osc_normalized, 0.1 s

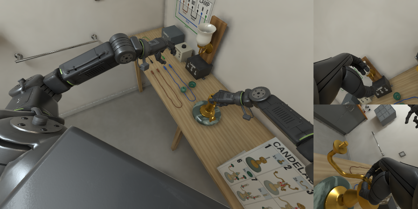R 579 -72 962, 22 20 -95, -10 98 18, 0, tips 14 31 90, 15 50 93, 6 37 54, -10 30 86, -17 34 43. L 549 187 1182, 43 -31 -84, -76 38 -53, 36, tips 13 -15 104, 20 -64 105, 5 -63 105, -8 -34 55, -18 -33 50. Base. Head 26 57. Camera 114 31 1540, 49 23 -84, 43 -90 0

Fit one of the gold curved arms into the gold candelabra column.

[0.000, 0.000, 0.000, 0.000, 0.000, 0.000, 1.00, 0.000, -0.007, -0.006, 0.000, 0.013, 0.000, 0.000, 0.000, 0.000, 0.000, -0.006, 0.005, 0.000, 0.000, 0.000, 0.000, 0.000, 0.000, 0.000, 0.000, 0.000, 0.10, 0.000, 0.000, 0.000, 0.000, 0.000, 0.000, 0.000, 0.000, 0.000, 0.000, 0.000, 0.000, 0.000, 0.000, 0.000, 0.000, 0.000, 0.000, 0.000, 0.000]
